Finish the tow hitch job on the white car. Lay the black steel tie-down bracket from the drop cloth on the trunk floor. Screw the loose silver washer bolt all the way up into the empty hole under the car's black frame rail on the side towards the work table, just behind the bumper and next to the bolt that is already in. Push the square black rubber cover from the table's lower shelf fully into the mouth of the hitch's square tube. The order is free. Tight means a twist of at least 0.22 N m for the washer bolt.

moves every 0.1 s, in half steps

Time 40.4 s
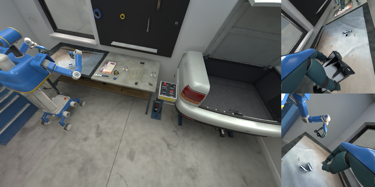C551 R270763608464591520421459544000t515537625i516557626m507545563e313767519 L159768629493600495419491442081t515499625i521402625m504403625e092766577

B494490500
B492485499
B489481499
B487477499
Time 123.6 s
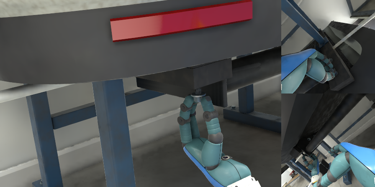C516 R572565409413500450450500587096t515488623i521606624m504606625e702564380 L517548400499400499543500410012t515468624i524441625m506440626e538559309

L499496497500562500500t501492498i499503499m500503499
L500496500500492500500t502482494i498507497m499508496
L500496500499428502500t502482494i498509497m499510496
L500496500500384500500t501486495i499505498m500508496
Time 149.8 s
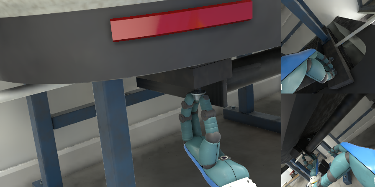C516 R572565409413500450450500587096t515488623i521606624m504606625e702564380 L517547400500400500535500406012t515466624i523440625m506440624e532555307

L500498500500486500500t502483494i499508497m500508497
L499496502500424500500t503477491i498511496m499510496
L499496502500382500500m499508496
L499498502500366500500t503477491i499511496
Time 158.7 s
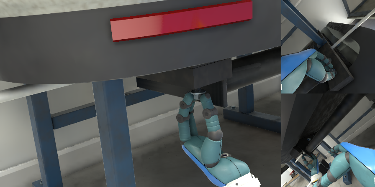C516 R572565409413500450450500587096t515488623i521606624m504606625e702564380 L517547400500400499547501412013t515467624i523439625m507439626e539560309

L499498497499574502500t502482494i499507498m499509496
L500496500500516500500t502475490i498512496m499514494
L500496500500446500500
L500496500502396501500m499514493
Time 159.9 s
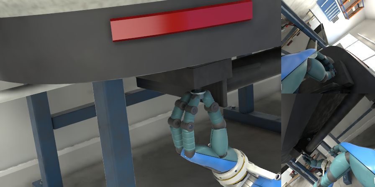C516 R573565409413500450450500587096t515488623i521606624m504606625e702564380 L517547400500400500591500542010t516466624i524442624m506441625e563570342

L499496497501554503500t500503500i500497500m500496500
L499496497501604503500i500497500
L501496498500630500500
L503498499500636500500e419474371
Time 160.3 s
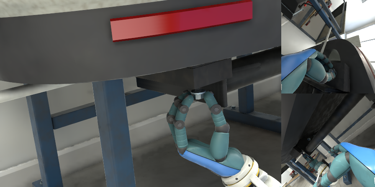C516 R573565409413500450450500587096t515488623i521606624m504606625e702564380 L517546400500400499598500480017t516469624i524439624m506437625e559570327

L503498499499636502500
L503498499499636502500t499500500i500502501m500505500
L503498499499636502500
L501498498499620502500t499498500i499499500m500501499
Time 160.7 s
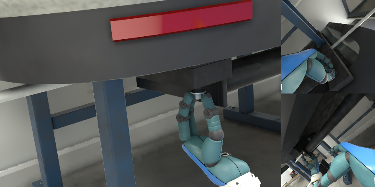C516 R572565409413500450450500587096t515488623i521606624m504606625e702564380 L517546400500400499547501412014t515469624i524441625m506440626e539560309

L499498497499576502500t501490498i499502499m500503498
L501496498499516502500t502481494i498507497m500507496
L502496501500446500500t503475490i498511496m500512494
L500496500500396500500t502482494i499506498m500510496
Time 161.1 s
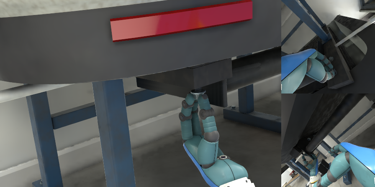C516 R572566409413500450450500587096t515488623i521606624m504606625e702564380 L517547400501400499547501412009t516465624i523443624m507439625e533556307

L499496502501370498500t501485495i500504499m499509497
L497496501501366498500
L499496502501366498500t501483494m499509496
L498496499501364498500t501480492i499506497m500509495
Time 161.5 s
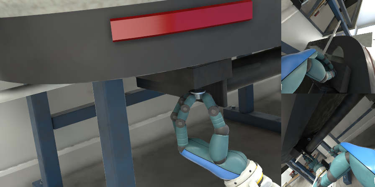C516 R573565409413500450450500587096t515488623i521606624m504606625e702564380 L517547400501400500598501478009t516466624i524443624m505440625e555569320

L497496501501364498500t501477491i498507497m500510495
L498496499501384498500t501476490
L497498501501428498500i498508497m500505498
hold
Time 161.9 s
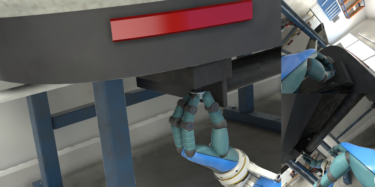C516 R573565409413499450450500587096t515488623i521606624m504606625e702564380 L517546400500400500591500541006t516464623i523442624m506445623e564570341

L496498498502494501500
Li499510496
hold
hold
Lt500478491m500504498
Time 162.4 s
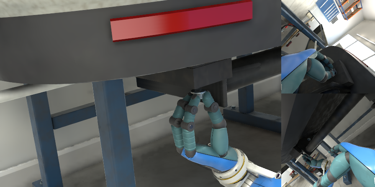C516 R573565409413499450450500587096t515488623i521606624m504606625e702564380 L517546400500400500591500542006t516464623i524442624m506445623e564570342

hold
hold
Lt500479492i498509497
Lt500483494i499507498m500503499
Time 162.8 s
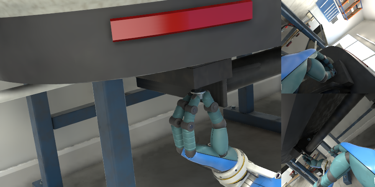C516 R573565409413499450450500587096t515488623i521606624m504606625e702564380 L517546400500400500591500542006t516464623i523442624m506445623e564570342

L496498498500498500500t500494498i500503499m500501500
L496498498499502502500t500501500i500499500m500499500
L497496497499540502500t500503500i500497500m500497500e486504455
L499496497499590502500
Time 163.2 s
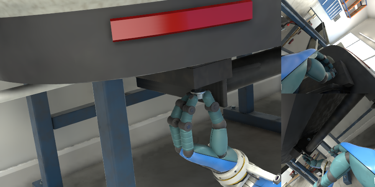C516 R573566409413499450450500587096t515488623i521606624m504606625e702564380 L517546400500400500595500530012t515468624i524440624m506443623e563570341

L499498497500624500500i500499500
L501498498500636500500
L503498499500636500500t501498499i500501500
L503498499499638502500t500500501i500502501m501500502
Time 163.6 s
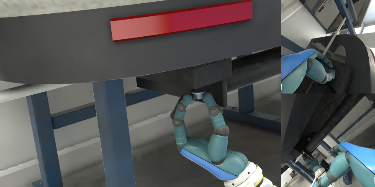C516 R573565409413500450450500587096t515488623i521606624m504606625e702564380 L517546400500400499585500448013t516468624i524440625m506441623e553568317

L503498499499636502500t500498500i500498500m501497501
L501498498499632502500t501490498i499502499m500502500
L501496498498596499500t502480493i499508497m499508496
L501498498497544501500t502475490i498511496m499511495
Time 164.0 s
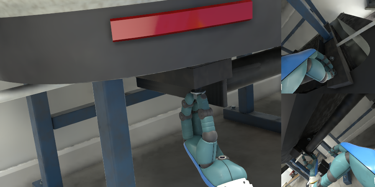C516 R572565409413500450450500587096t515488623i521606624m504606625e702564380 L517546399500400500528500404007t515464623i523443624m506442624e532555307

L500498500500472500500i499509497
L499498502501414503500t503479491m500510495
L501498503500376500500e607574544
L499498502500366500500
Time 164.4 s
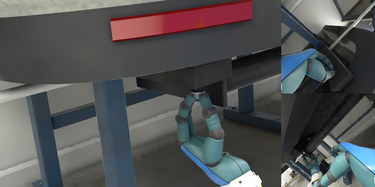C516 R573565409413500450450500587096t515488623i521606624m504606625e702564380 L517546400501400500573501431006t517463623i524444624m507442624e542562310

L497498501501362498500
L497498501501362498500
L496498500501362498500
L496498500501368498500t500482493i498505498m499507497
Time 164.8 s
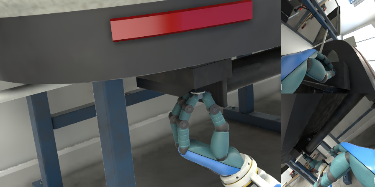C516 R573565409413500450450500587096t515488623i521606624m504606625e702564380 L517546400502400500599502511006t517464623i524444623m507443623e560570329

L497498501502404496500t500493498i499502499m500502499
Lt499500500i500499500m500498500
L498498499499524497500t499502500i501497500m500496500
L499498497500584500500
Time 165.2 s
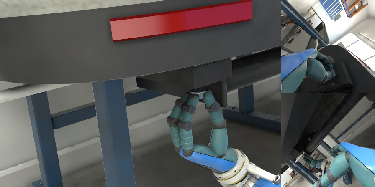C516 R573566409413500450450500587096t515488623i521606624m504606625e702564380 L517546400501400500596501529012t518467624i524442624m506441623e563570340

L499498497500622500500
L501498498500634500500i500501500e430482367
L503498499498634499500i500501500
L503498499497634501500t499501501i500500502m500501502
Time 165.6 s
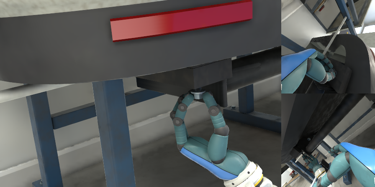C516 R573565409413500450450500587096t515488623i521606624m504606625e702564380 L517546400500400499585501447013t516468624i524441624m506440624e552568317

L501498498497634501500i500500502
L499498497499630502500t499500500i500497501m500498501
L499498497498594499500t500491498i499503499m500502499
L501498498500544500500t500496500i500501500m500502500
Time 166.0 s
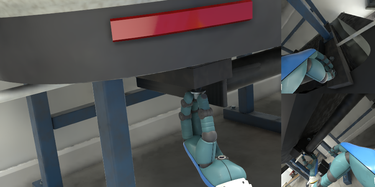C516 R572565409413500450450500587096t515488623i521606624m504606625e702564380 L517546400500400500528500404011t515466624i524441625m506439625e532555307

L502498501500470500500t500492498i499505499m500504499
L502496501502412501500t502484494i498508497m499509496
L500496500500376500500t502478491i498510496m499512494
L500496500500366500500t501483494i499508497m500510496
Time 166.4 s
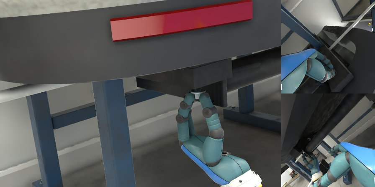C516 R573566409413500450450500587096t515488623i521606624m504606625e702564380 L517546400501400500574501432008t516465624i524443625m505440625e542562310

L498498499500366500500t500488496i499505498m500507497
L498498499501366498500t500486495i499505498m500508496
L498498499501366498500t500488496i499504499m500507497
L498498499501370498500t500489497m500505498e540500633
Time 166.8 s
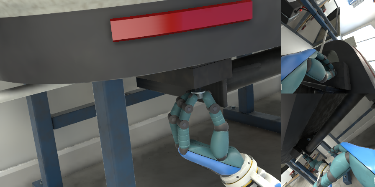C516 R573565409413500450450500587096t515488623i521606624m504606625e702564380 L517546400501400500599501513009t516466624i524443625m506441625e561571330

L500498500501406498500t500496499i500501500m500502500
L500498500502456501500t500501500i500499500m500499500
L500496500502528501500t499503500i500497500m500496500
L498496499501588503500i500497500
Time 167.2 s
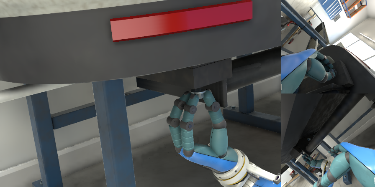C516 R573566409413499450450500587096t515488623i521606624m504606625e702564380 L517546400500400500596500529013t516468624i524441625m506439625e563570340

L501496498500624500500
L501498498500634500500
L503498499500636500500m500499500
L503498499499636502500t499495500i500502500m501504500
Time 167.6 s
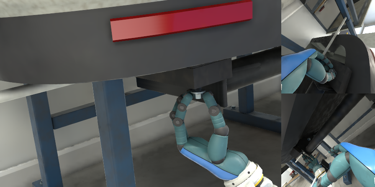C516 R573565409413500450450500587096t515488623i521606624m504606625e702564380 L517546400500400499584501446016t516469624i524440625m506437625e553568317

L503498499499636502500t500494499i499502500m501502500
L501498498497628501500t501486496i499506498m500506498
L498498499497592501500t502478491i498510496m499510495
Lt504476490i498511495m499511494
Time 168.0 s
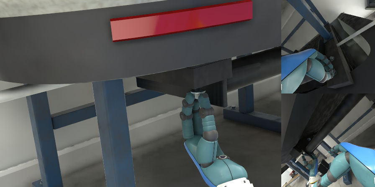C516 R573565409413500450450500587096t515488623i521606624m504606625e702564380 L517546400500400500528500404008t513464623i524443624m506440625e532555306

L500498500502472501500i498510496m499512494
L499498502502414501500e573554522
L499498502502376501500i498511496
L497498501500364500500
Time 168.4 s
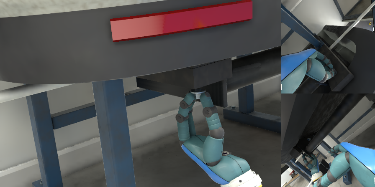C516 R573565409413500450450500587096t515488623i521606624m504606625e702564380 L517546400501400500573501431008t516464624i524442625m505441624e542562310

L497498501501362498500
L496498498501362498500m501509496
L496498498503362499500t502478491i498510496
L496498498503368499500
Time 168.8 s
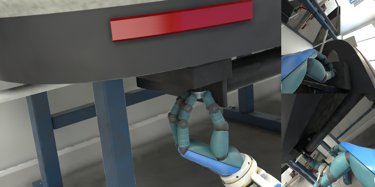C516 R573565409413500450450500587096t515488623i521606624m504606625e702564380 L517546400501400500599501512008t515465624i524443624m506441624e561570329

L498498499503406499500t502479492i498509497m500508496
L501498498501454498500t502480492i498508497
Lt501481493m500507496
Lt501483494m500501500
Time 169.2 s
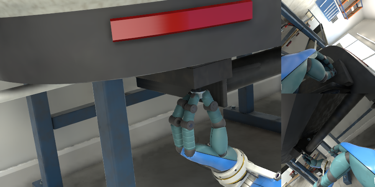C516 R573565409413500450450500587096t515488623i521606624m504606625e702564380 L517546400500400501591500541006t515464624i523442625m506445622e564570342

Lt501484494
hold
Li499508497
Lt501485495
hold
Lt501487496i499507498
L499498497502498501500t500494498i499503499m500501500
L499498497503496499500t500501500i500499500m500499500
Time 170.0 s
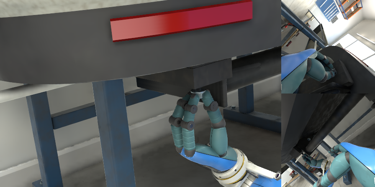C516 R573565409413500450450500587096t515488623i521606624m504606625e702564380 L517546400500400500591500542007t515465624i523442625m506445623e564570342

L499498497503528499500t500502500i500497500m500497500
L499498497502578501500t500502500i500496500m500496500e482508419
L502498496499618502500i500498500
L502498496499634502500
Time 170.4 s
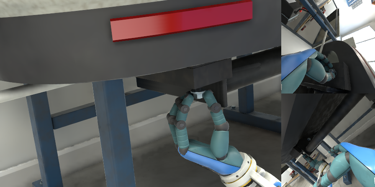C516 R573566409413500450450500587096t515488623i521606624m504606625e702564380 L517546400500400499600500493014t515469624i523438625m506441623e561571331

L503498499499636502500t501499499
L503498499500636500500t500497500m500498502
L503498499499636502500t501494499i500501500m500499501
L501498498499632502500t502485496i499506498m500504499
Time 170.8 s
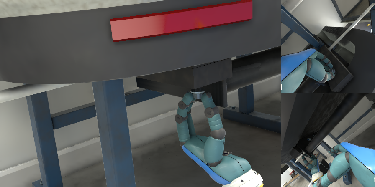C516 R573565409413500450450500587096t515488623i521606624m504606625e702564380 L517546400500400499558501418012t515466624i523439625m506440624e543563310

L498498499499600502500t503477491i499510496m500509496
L498496499500554500500t503477491i499509497
L499498502500486500500i499508497m499509496
L499498502500424500500m499510496
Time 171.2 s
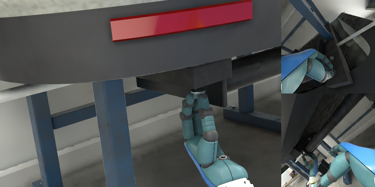C516 R572565408413500450450500587096t515488623i521606624m504606625e702564380 L517546399500400499537501407006t515463623i524443624m506442624e532555306

L499498502500380500500t504478491i498508498
L499498502500366500500e616570570
L497496501500362500500
L497496501499360497500t502479491i499507497m500508496
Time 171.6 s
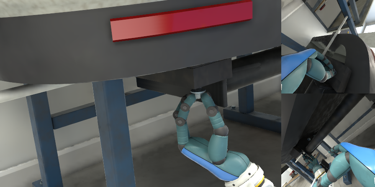C516 R573565409413500450450500587096t515488623i521606624m504606625e702564380 L517546400501400499593501464006t516464624i523443624m506443624e552567317

L497496501499360497500t502481493i499506498m500507497
L497498501501364498500t501483493i499505498m500505497
L497498501501394498500t501492497i499502499m500502499
L498498499502440496500t500500499i500499500m500499500
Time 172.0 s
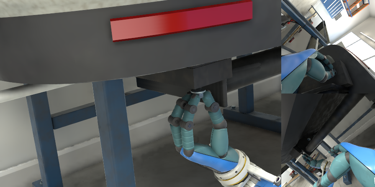C516 R573565409413500450450500587096t515488623i521606624m504606625e702564380 L517546400501400500592501538008t516465624i523443624m506443624e563570340

L498498499501510498500t500502500i500498500m500497500
L498498499500574500500t499502500i500497500m500496500
L501498498500616500500m500498500
L501496498500630500500i500499500e439488366
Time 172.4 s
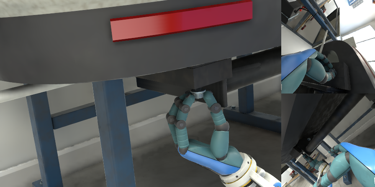C516 R573565409413500450450500587096t515488623i521606624m504606625e702564380 L517546400500400499600501492014t515468624i523440624m506439624e561570330

L503498499500632500500
L503498499500632500500t500501500i501498501m501499501
L503498499499634502500i501501501m501502501
L501498498499634502500
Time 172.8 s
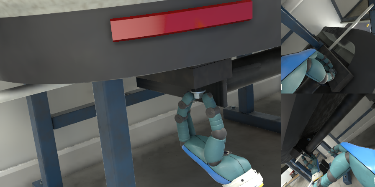C516 R572565409413500450450500587096t515488623i521606624m504606625e702564381 L517546400500400499558501419014t515469624i524439625m507440625e544563310

L499498497499604502500t500499500i500499500m500499500
L499496497499556502500t501491498i499502499m499502499
L500496500500484500500t500496500i500502500m500501500
L500496500500422500500t500501500i500499500m500499500
